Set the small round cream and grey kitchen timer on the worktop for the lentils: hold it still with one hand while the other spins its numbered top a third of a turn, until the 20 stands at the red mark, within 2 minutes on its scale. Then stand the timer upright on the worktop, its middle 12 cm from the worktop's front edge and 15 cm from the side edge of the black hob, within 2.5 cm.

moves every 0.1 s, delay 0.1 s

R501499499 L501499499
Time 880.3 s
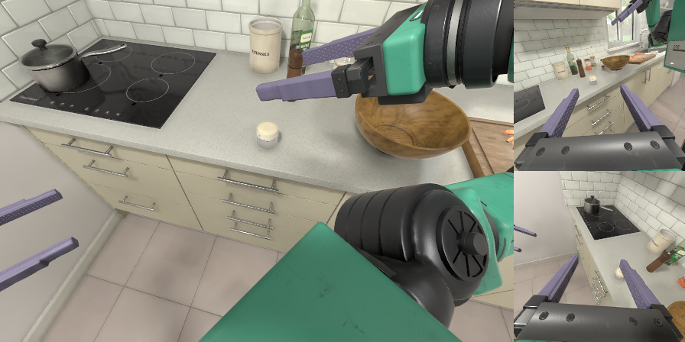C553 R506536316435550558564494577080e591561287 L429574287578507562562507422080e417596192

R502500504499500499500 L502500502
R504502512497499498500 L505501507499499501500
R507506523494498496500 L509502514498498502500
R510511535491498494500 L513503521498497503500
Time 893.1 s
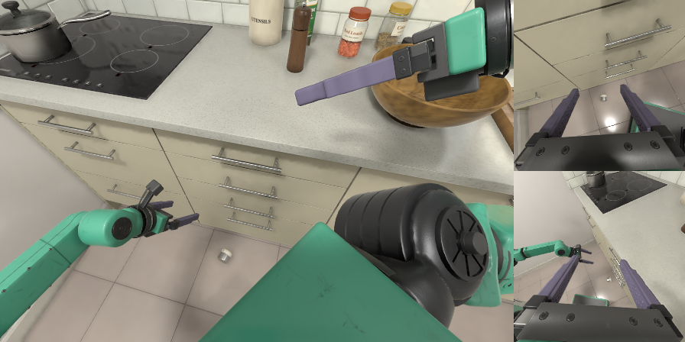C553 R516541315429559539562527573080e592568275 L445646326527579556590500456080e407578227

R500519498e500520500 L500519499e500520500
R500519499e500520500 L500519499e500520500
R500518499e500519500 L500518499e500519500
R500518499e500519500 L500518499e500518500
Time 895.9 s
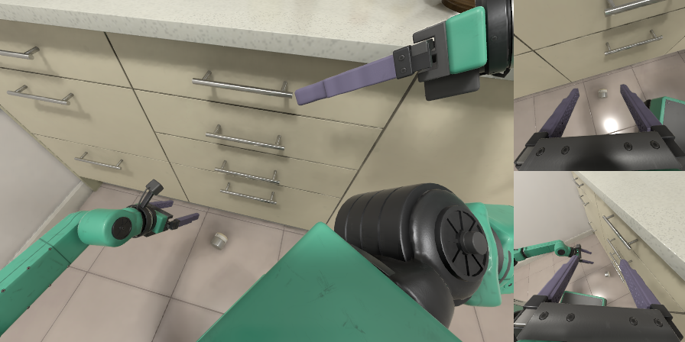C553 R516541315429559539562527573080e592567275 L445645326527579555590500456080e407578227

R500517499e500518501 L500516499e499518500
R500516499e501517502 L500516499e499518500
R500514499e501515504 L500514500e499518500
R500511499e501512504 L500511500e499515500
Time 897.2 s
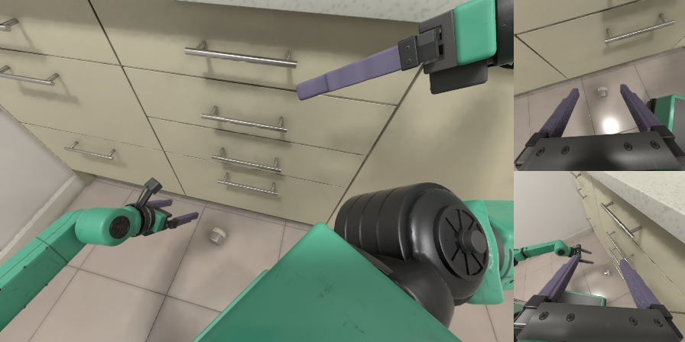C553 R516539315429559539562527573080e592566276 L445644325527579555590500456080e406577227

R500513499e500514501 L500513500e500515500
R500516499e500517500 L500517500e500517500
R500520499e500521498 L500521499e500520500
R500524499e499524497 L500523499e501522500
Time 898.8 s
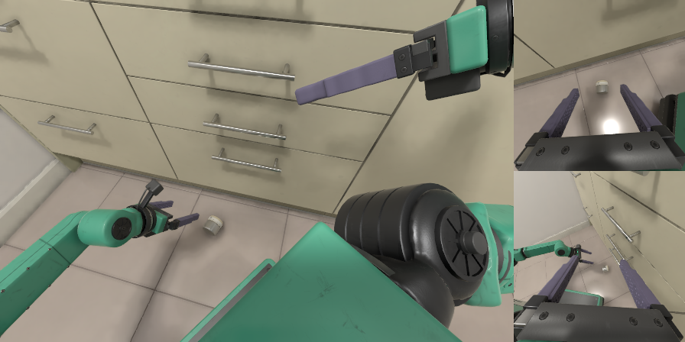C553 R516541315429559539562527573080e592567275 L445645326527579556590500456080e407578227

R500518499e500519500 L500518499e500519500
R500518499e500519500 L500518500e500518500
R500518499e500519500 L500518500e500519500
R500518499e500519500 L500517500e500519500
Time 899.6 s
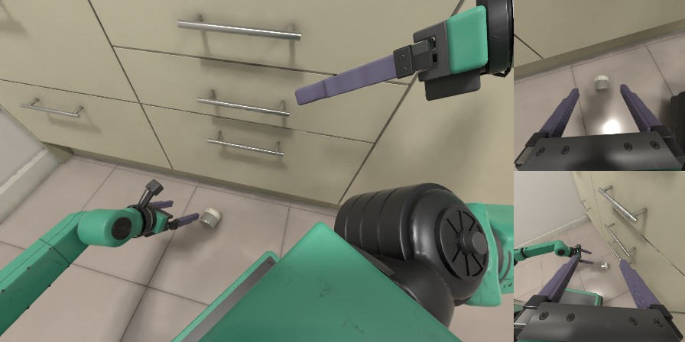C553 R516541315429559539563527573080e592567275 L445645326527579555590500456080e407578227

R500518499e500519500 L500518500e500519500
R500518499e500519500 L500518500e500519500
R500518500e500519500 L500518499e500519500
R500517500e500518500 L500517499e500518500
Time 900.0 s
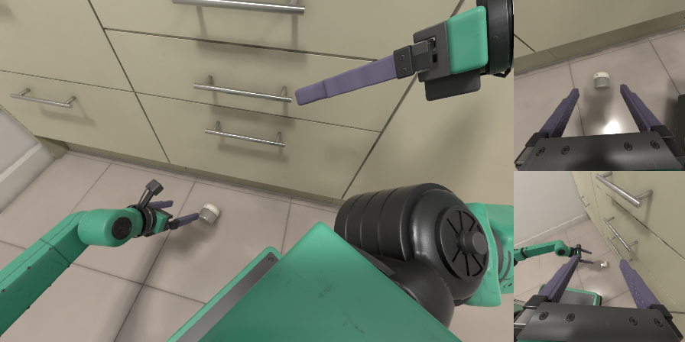C553 R516541315429559539562527573080e592568275 L445645326527579556590500456080e407579227

R500516499e500517501 L500516500e500518500
R500517499e500518500 L500517500e500519500
R500518499e500519500 L500517500e500519500
R500518499e500519500 L500518500e500518500
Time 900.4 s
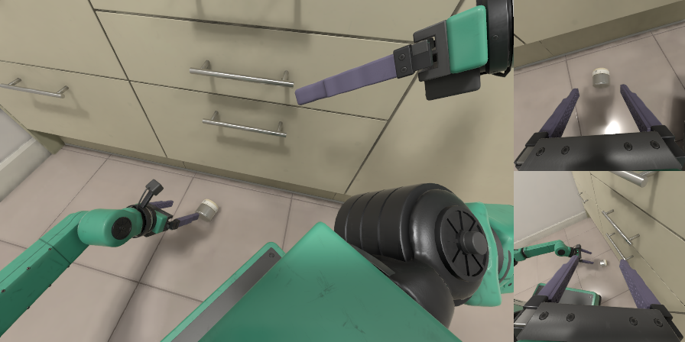C553 R516541315429559539563527573080e592567275 L445645326527579555590500456080e407578227

R500516499e500517501 L500516500e499517500
R500513499e501514503 L500513500e498516500
R500509499e501510504 L500509500e498513499
R500505499e500505503 L500505499
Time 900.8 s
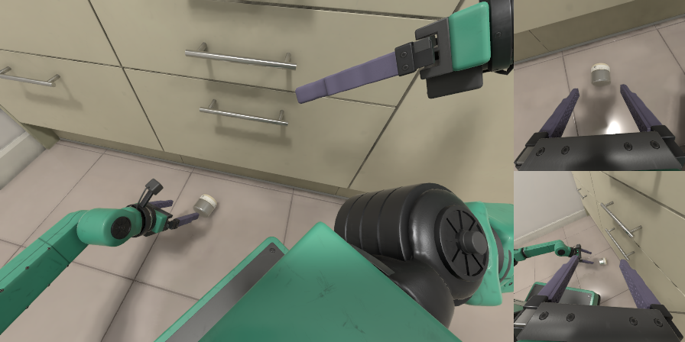C553 R516539315429559539563527573080e592566276 L445644326527579555590500456080e406577227

hold
L500500500
R500500500
hold
hold
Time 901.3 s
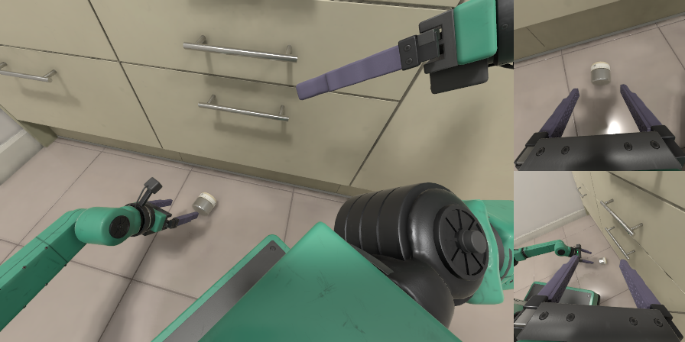C553 R516539315429559539562527573080e592566276 L445644326527579556590500456080e406577227

L502507503
L505515508500501500500
L509526514
L511534519500502500500
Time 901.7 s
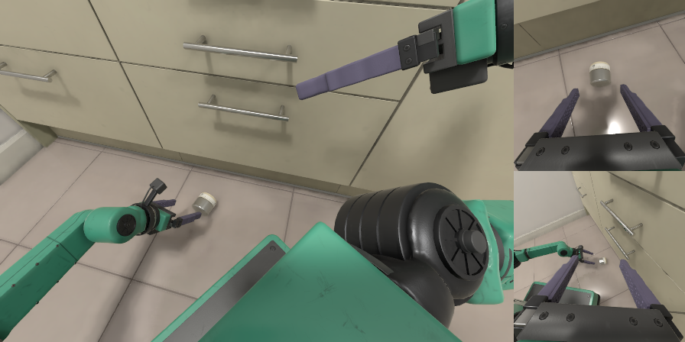C553 R516539315429559539563527573080e592566276 L446648328527579555590500456080e408579229

L511535520
L511532520
L509527517501500500500
L507521513
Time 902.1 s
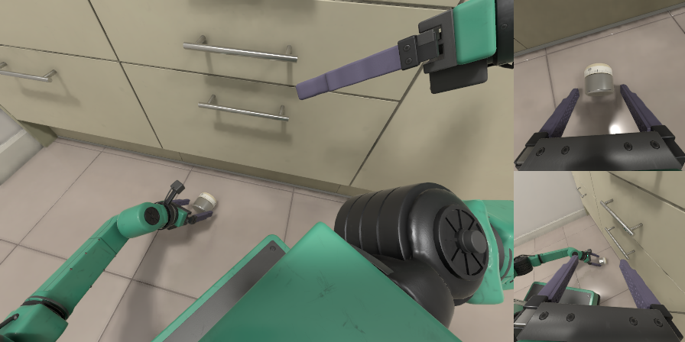C553 R516539315429559539563527573080e592566276 L452665338529579554589499454080e425589240

L504513509
L503507505
hold
hold
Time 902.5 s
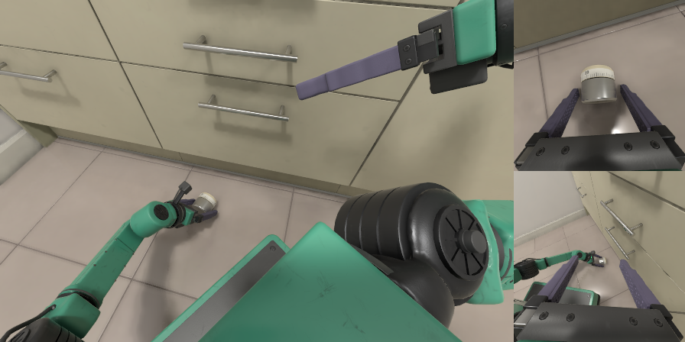C553 R516539315429559539563527573080e592566276 L453669340529579554589499454080e431591243

L500500500
hold
hold
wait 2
L500499501
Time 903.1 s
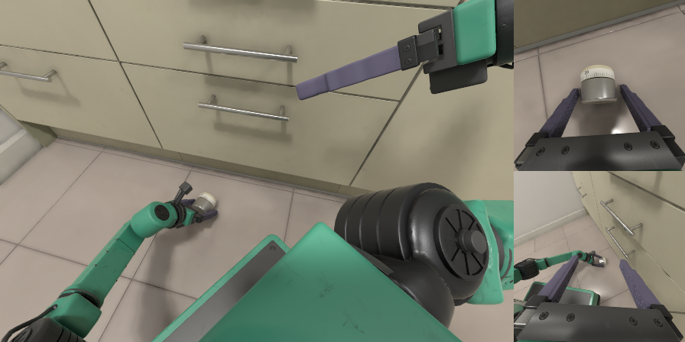C553 R516539315429559539563527573080e592566276 L453669340529579555589500454080e431591243

L500499502
hold
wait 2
L499499500500500500460
L499499500500500500460
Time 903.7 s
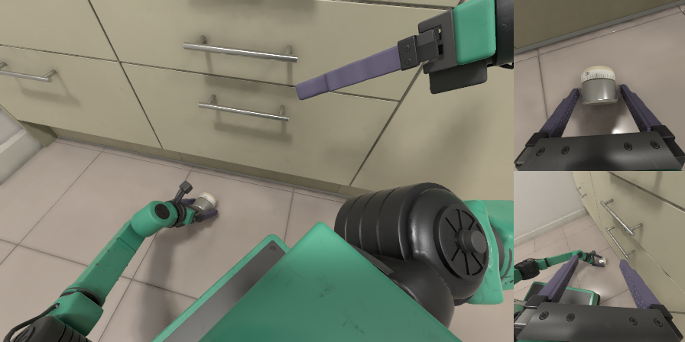C553 R516539315429559539563527573080e592566276 L453669341529579555589500454080e432591243

L500499500500500500460
L500499500500500500460
L500499500500500500490
L500499500500500500490
L500496500501500500490
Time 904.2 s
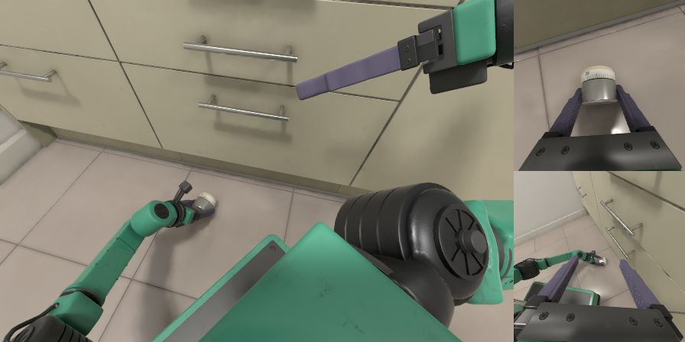C553 R516539315429559539563527573080e592566276 L453669341529579554589499454061e432591243

L500491500
L499479499
L499464497
L499452495502499499500
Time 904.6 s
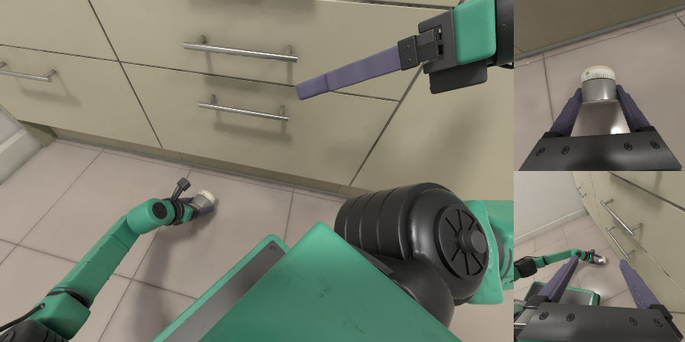C553 R516539315429559539562527573080e592566276 L453660340528578555589500454061e424587241

L499445494504499498500
L499443494505499497500
L499442494505498497500
L498442494505498497500
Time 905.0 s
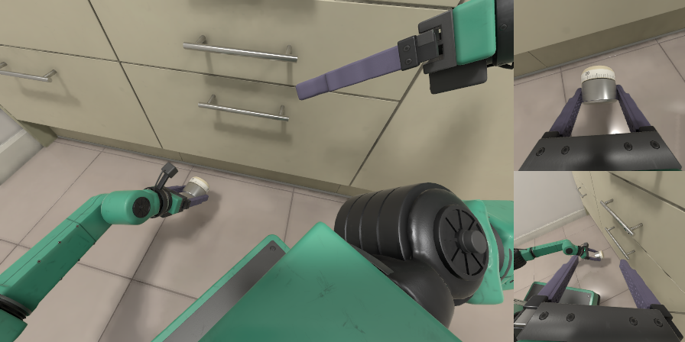C553 R516539315429559539562527573080e592566276 L452637337529574561590501457061e411576235

L498442494505498497500
L499443493505498497500
L498443493506499497500
L498451494505499497500
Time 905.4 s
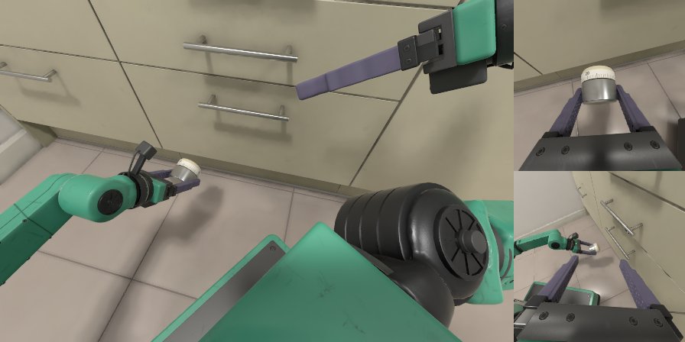C553 R516539315429559539562527573080e592566276 L452615335529568567591500459061e405569230

L499465496503499498500
L500478498502499499500
L500489499
hold
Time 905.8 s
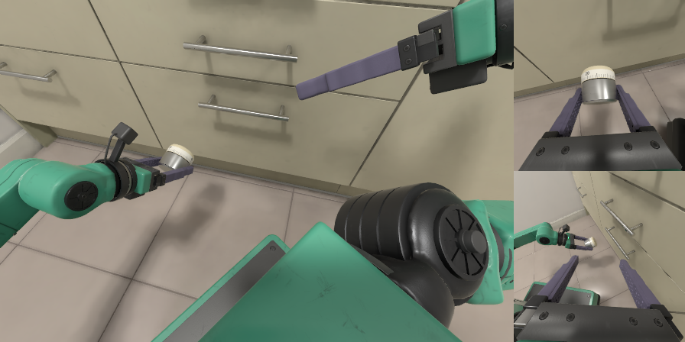C553 R516539315429559539562527573080e592566276 L451602333530565570592500461061e402564227

L500498500
L500498500501500500500
hold
L500499499
R500498499 L500498499
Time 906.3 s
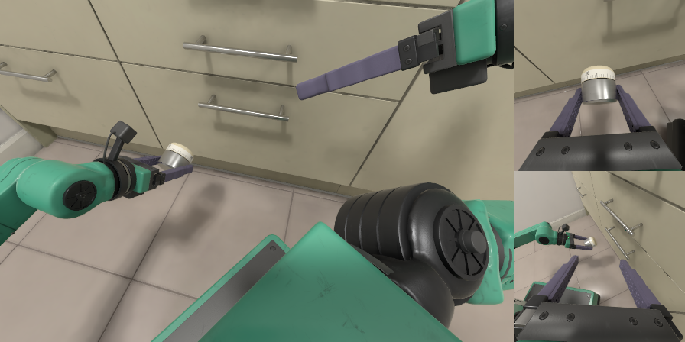C553 R516539315429559539563527573080e592566276 L451602333530564570592500461061e402564227

R500496499 L500496499e499495499
R500493499e500494499 L500492500e499491500
R500490499e500491499 L500489500e500490500
R500487499e500488499 L500487499e500488500
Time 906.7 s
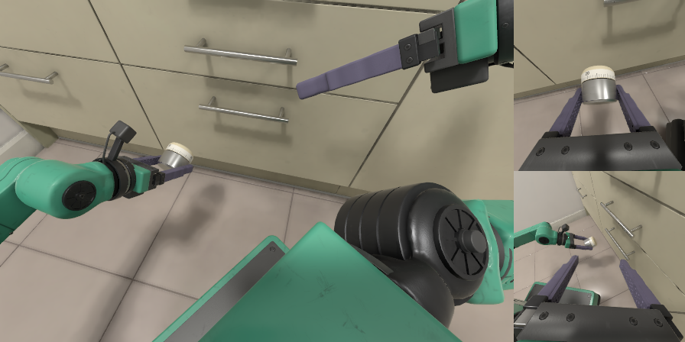C553 R517539315429559539563527573080e592566276 L451601333530564570592500461061e401563227

R500484499e500485500 L500484499e500484499
R500481499e500482500 L500481499e500481500
R500478499e500479501 L500478500e500480500
R500475499e501476502 L500475500e500478500
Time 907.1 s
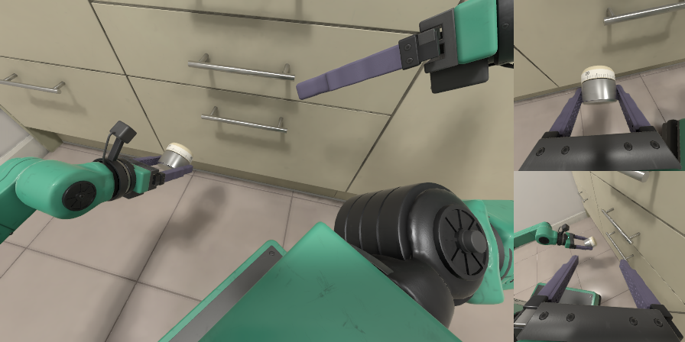C553 R517539315429559539563527573080e592567276 L451602333530565570592500461061e401564227

R500474499e501475503 L500473499e499478500
R500477499e500479502 L500476499e499480499
R499479499e500480500 L499478500e500480500
R500480499e500480499 L500479500e500480500
